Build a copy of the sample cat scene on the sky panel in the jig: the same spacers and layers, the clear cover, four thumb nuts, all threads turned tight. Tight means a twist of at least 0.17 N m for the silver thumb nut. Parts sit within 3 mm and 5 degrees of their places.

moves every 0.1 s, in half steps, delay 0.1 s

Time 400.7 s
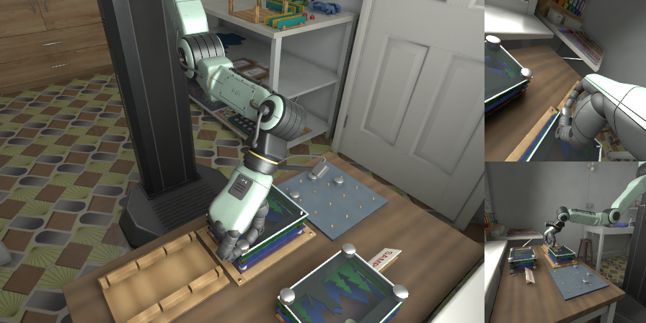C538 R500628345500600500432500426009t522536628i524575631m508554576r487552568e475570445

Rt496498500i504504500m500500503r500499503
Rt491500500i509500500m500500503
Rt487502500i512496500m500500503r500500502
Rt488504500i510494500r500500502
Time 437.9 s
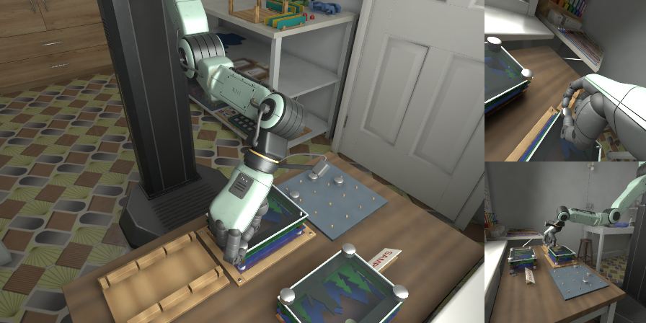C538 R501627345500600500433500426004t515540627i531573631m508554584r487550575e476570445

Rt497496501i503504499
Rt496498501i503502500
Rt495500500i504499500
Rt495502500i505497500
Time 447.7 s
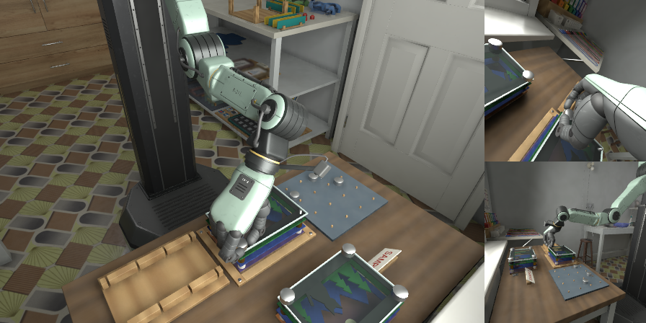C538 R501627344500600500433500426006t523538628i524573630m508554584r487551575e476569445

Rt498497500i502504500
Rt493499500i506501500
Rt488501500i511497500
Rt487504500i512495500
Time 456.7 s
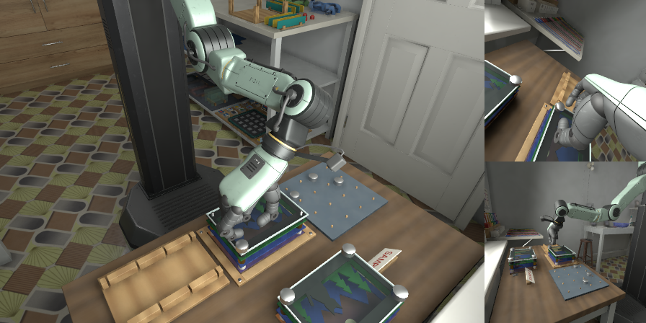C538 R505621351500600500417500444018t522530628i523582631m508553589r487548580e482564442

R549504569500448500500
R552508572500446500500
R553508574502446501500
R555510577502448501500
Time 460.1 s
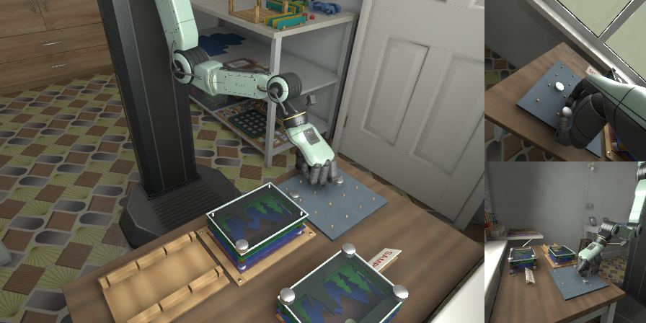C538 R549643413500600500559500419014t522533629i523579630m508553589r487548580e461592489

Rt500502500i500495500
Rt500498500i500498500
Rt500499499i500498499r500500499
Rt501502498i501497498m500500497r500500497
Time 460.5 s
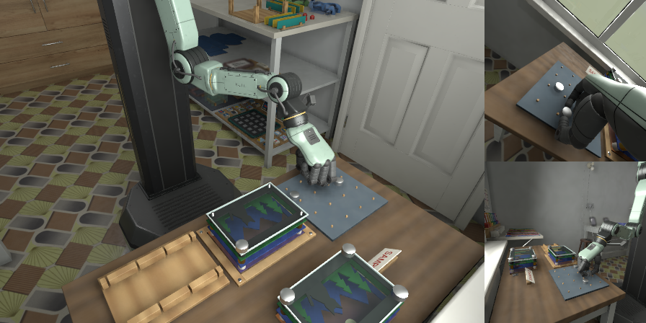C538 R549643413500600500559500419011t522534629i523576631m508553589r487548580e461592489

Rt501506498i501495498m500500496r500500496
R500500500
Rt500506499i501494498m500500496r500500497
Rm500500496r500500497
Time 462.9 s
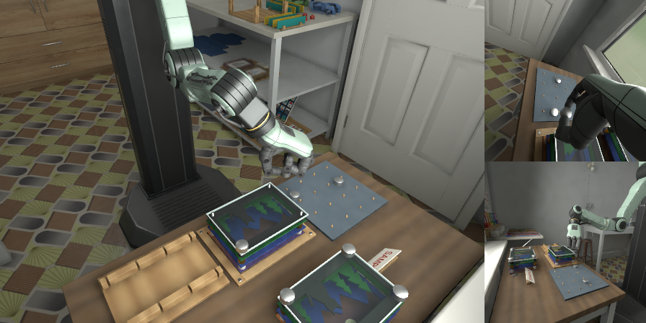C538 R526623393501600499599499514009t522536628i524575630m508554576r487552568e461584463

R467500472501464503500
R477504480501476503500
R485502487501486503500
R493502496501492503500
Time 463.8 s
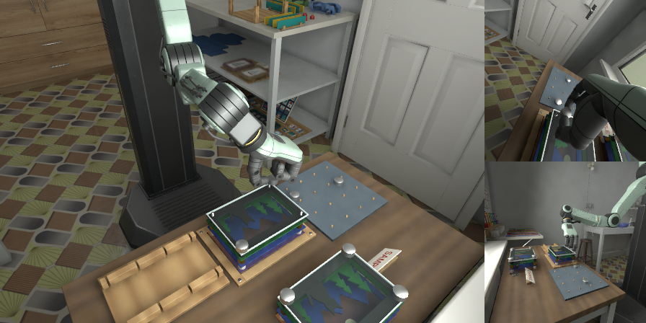C538 R519623387500600500592500540009t522536628i524575630m508554576r487552568e463577450

R496506505
R492512510
R492514512
R495514509
R499514504
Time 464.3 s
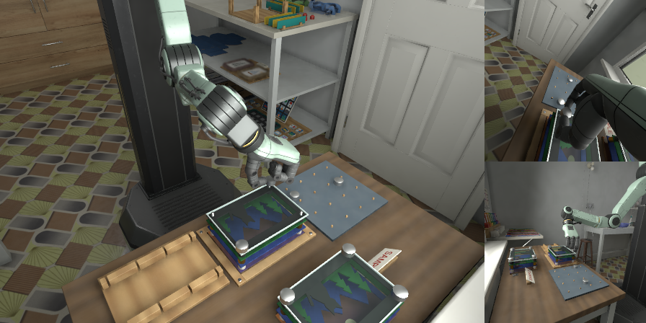C538 R517625389500600500592500540009t522536628i524575630m508554576r487552568e462578452

R499512502
hold
hold
hold
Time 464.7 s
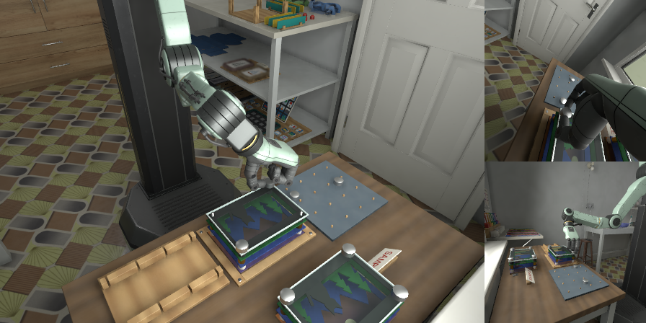C538 R517627389500600500592500540009t522536628i524575630m508554576r487552568e461579452

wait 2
R500500500500504500500
R500500500500510500500
R498500499500520500500
R498500499500530500500
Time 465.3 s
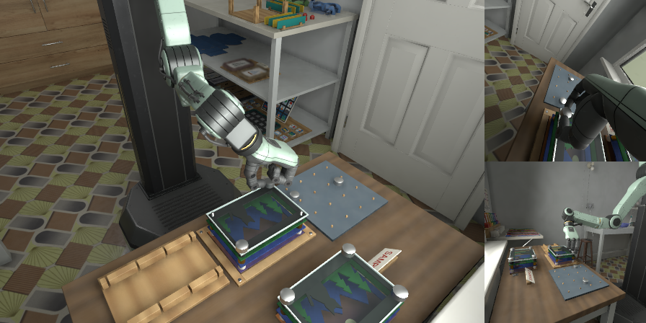C538 R517627389500600500593500536009t522536628i524575630m508554576r487552568e461579453

R498500499500542500500
R500500500500552500500
R500500500499558502500
R500500500497564501500
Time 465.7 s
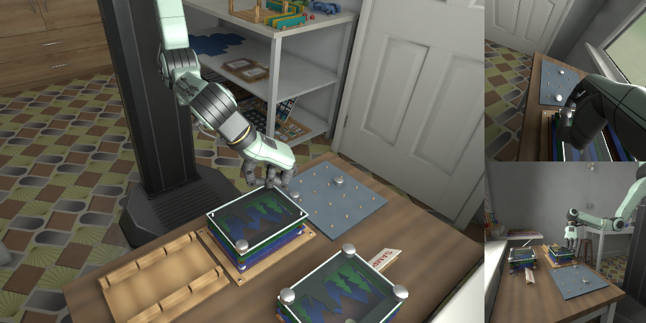C538 R517627389500600501600500506009t522536628i524575630m508554576r487552568e458584461

R500500500498566499500
R500500500498566499500
R500500500498566499500
R499500502500566500500
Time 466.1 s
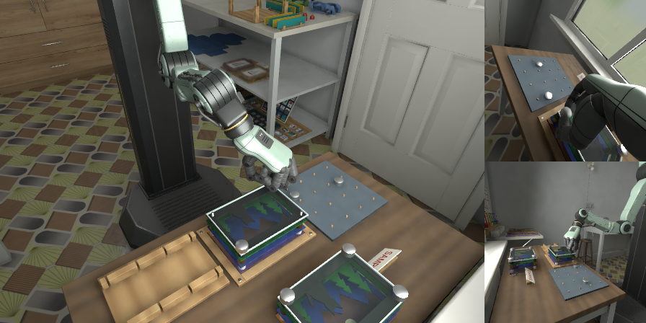C538 R517627389500600500590500457009t522536628i524575630m508554576r487552568e455590474

R500500500500564500500
R500500500497564501500
R499500502497564501500
R500500500500562500500
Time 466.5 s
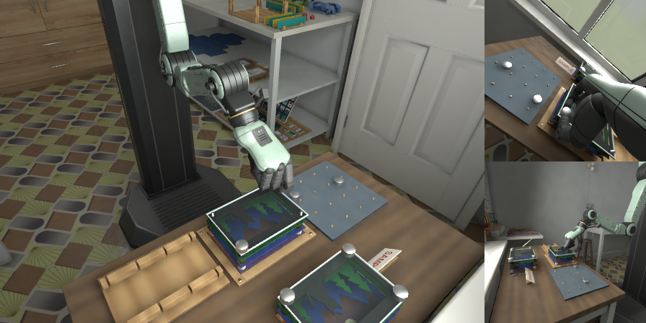C538 R517627389500600500558500419009t522536629i524575631m508554576r487552568e454592483

R500502500500562500500
R500500500499564502500
R502500501501560503500
R502500501502556501500
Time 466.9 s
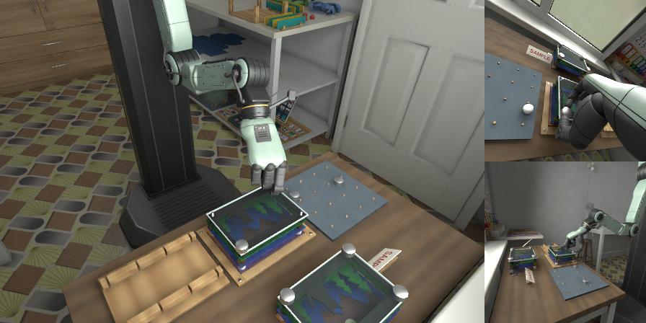C538 R516627389500600499513499401009t522536629i524575631m508554576r487552568e457592485

R502500501500548500500
R502500501499538502500
R500500500501526503500
R500500500502516501500
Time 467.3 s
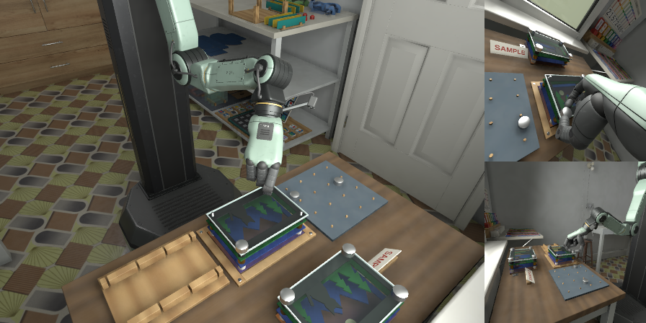C538 R516627389500600499476499403009t522536629i524575631m508554576r487552568e462590482

R502500501502508501500t502505498
hold
hold
hold
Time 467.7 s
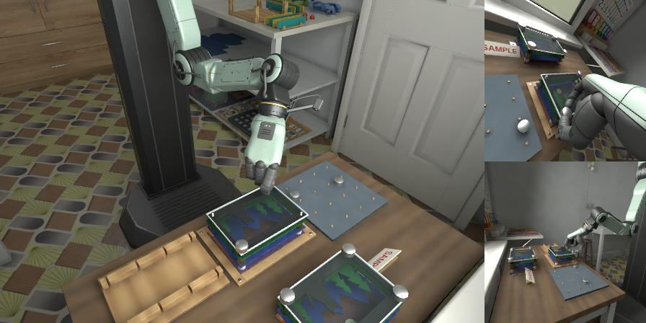C538 R516627389500600500469500405009t522536629i524575631m508554576r487552568e464590481

hold
Rt500504499i500497499m500500501r500500501
Rt500499500i500503500m500500502r500499502
Rt500497500i501505500m500500503r500499503
Rt496498500i505503500m500500503r500499503
Rt491500500i510500500m500500503
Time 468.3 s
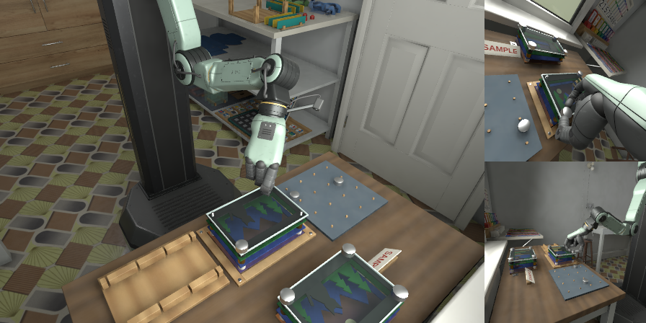C538 R517627390500600500469500405012t522534629i524577631m508554578r487551570e464590481

Rt486503500i512496500m500500503r500500502
Rt488504500i510495500
Rt495505499i504494499m500500502r500500502
Rt502507499i499493499
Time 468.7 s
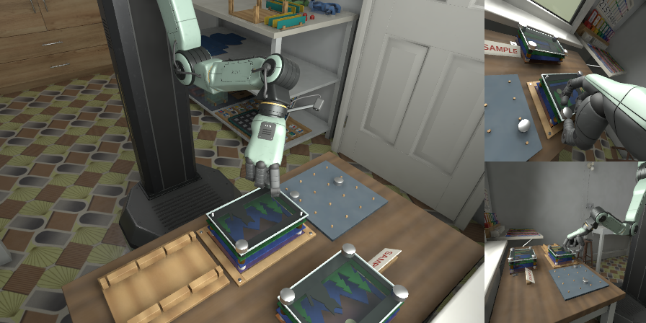C538 R517627390500600500469500405009t508536629i537575631m508554582r487551572e464590481

Rt505508499i495492498
Rt506506499m500500501r500500501
Ri497497499
Rt506504498i496497498
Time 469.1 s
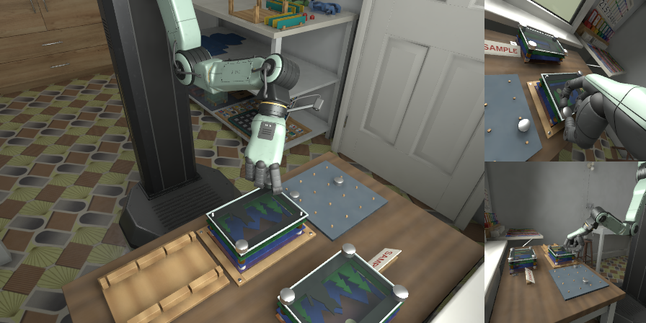C538 R517627390500600500469500405002t509540629i535569630m508554583r487551574e464590481

Rt507503498i496498498
Rt508503498i495498498
Rt509504498i495498498
Rt509504498i494497498m500500501
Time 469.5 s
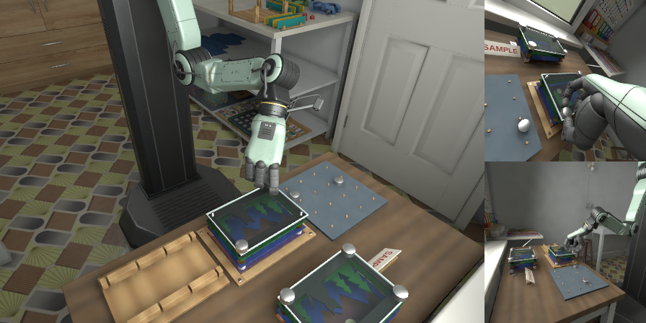C538 R517627390500600500469500405005t513538629i532572631m508554584r487551574e464590481

Rt508504498i495496498
Rt507505498i496495498
Rt503499499i497500499r500500501
Rt502498499i499503499
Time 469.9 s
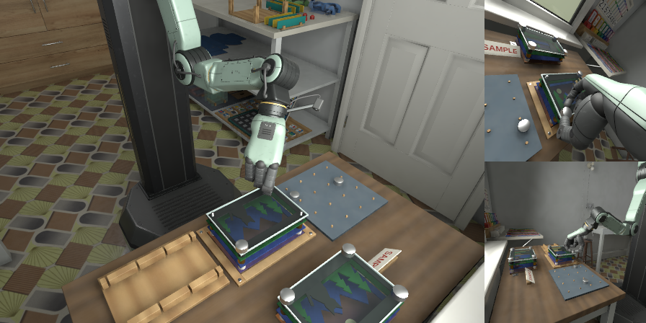C538 R517627390500600500469500405009t521536629i525575631m508554584r487551574e464590481

Rt501498499i500504499
Rt498498500i503503500
Rt492500500i507501500
Rt487502500i511497500
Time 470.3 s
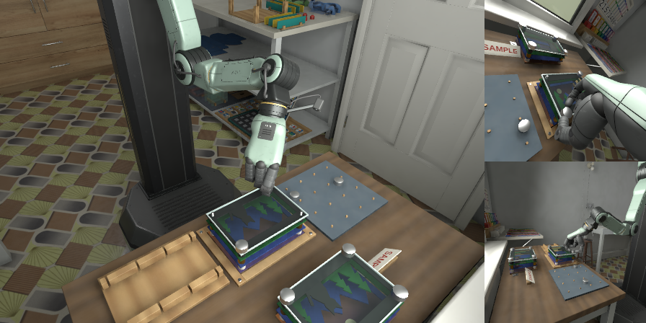C538 R517627389500600500469500405013t522534628i525578630m508554584r487551575e464590481

Rt487504500i512495500
Rt492505500i507494500
Rt499506499i501493499
Rt504507499i496492498
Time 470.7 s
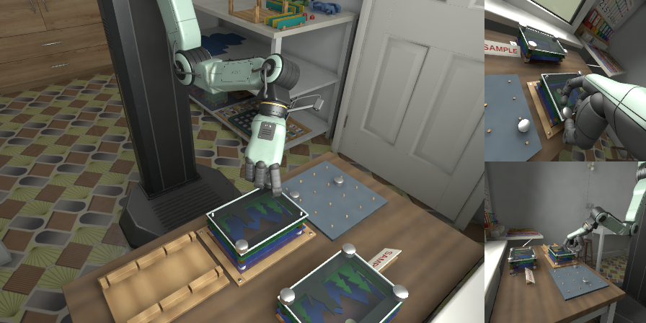C538 R517627389500600500469500405007t508537629i538574631m508554584r487551575e464590481

Rt505507498i495493498
Rt506505499
Rt506504499i497497499
Rt507503498i496498498
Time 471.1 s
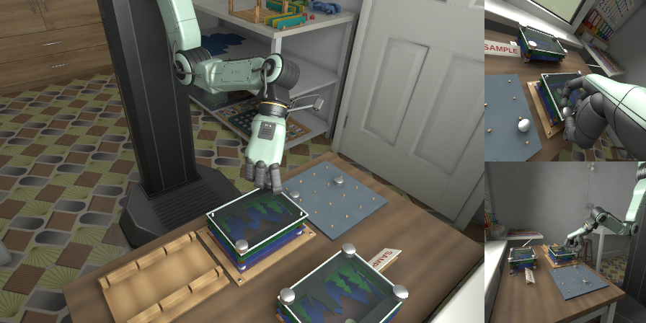C538 R517627390500600500469500405002t509540629i535569630m508554584r487551575e464590481

Rt508503498i495498498
Rt508503498i494498498
Rt509504498i494497498
Rt509504498i495496498
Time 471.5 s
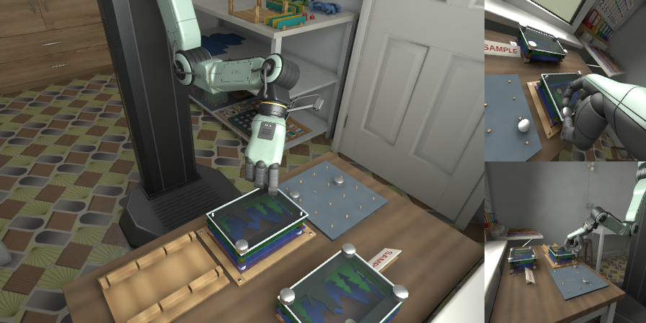C538 R517627390500600500469500405006t514538629i531572631m508554584r487551575e464590481

Ri496495497
Rt506505497
Rt502499499i498502499
Rt501498499i499505500
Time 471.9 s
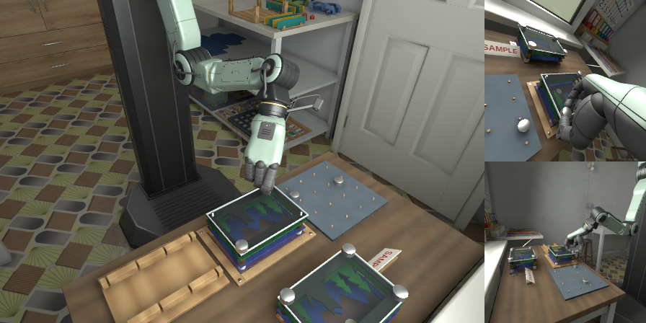C538 R516627390500600500469500405009t522536629i524574631m508554584r487551575e464590481

Rt499498499i501504500
Rt495499500i506502500
Rt489501500i511498500
Rt486503500i512495500
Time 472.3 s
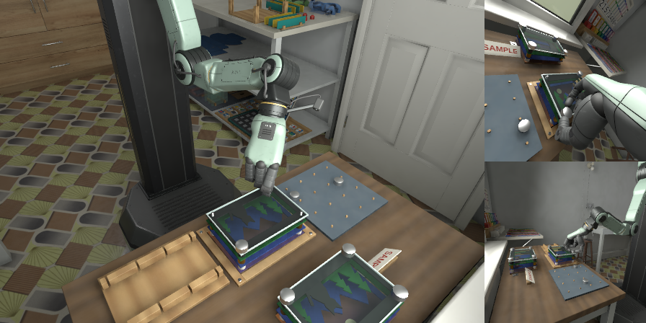C538 R517627389500600500469500405013t521534628i526579631m508554584r487551575e464590481

Rt490504500i509494500
Rt497505500i503494499
Rt503507499i498493498
Rt505508499i495493498
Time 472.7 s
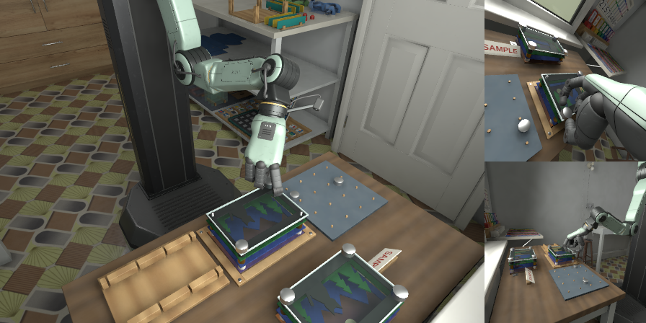C538 R517627390500600500469500405006t508538629i538573630m508554584r487551575e464590481

Rt506506499
hold
Rt506504498i496497498
R499502497t507503498i495498498
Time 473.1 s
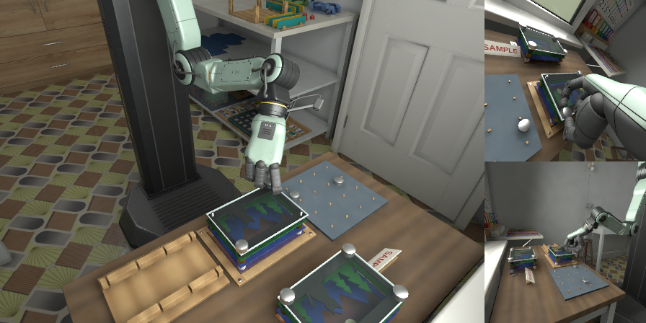C538 R517627390500600500469500405002t510540629i535569630m508554584r487551575e464590481

Rt508503498i494498498
Rt509504498i495498498
Rt509504497i495497498
Rt508505497i495496498
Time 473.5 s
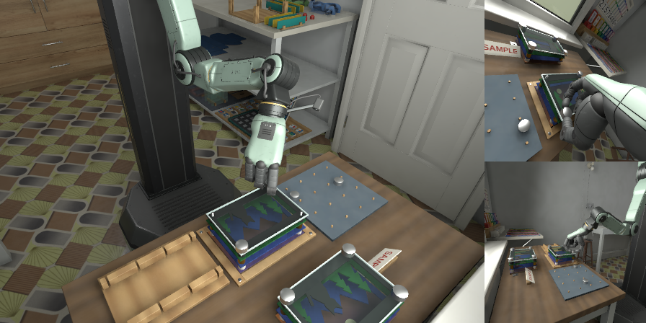C538 R517627390500600500469500405007t515537629i530573631m508554584r487551575e464590481

Rt506505497
Rt503499500i498501500
Rt501498499i499504500
Rt500497499i500505500
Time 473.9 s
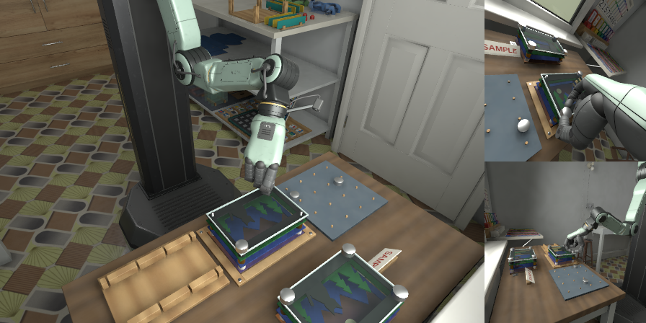C538 R516627389500600500469500405009t522536629i524575631m508554584r487551575e464590481

Rt497498499i503503500
Rt492500500i509499500
Rt487503500i512496500
Rt487504500i511494500
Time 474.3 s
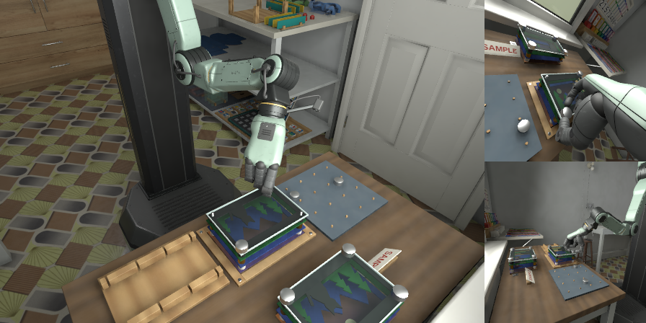C538 R516628389500600500469500405014t519533628i528579631m508554584r487551575e464590481

Rt493505500i505494499
Rt500506500i499493499
Rt505508499i496493498
Rt507506499i496494498
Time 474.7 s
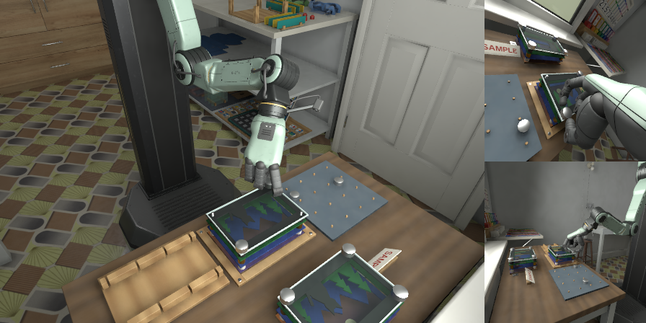C538 R516628389500600500469500405005t507539629i537571630m508554584r487551575e464590481

hold
Ri497497499
Rt506504498i495498498
Rt508503498i495498498
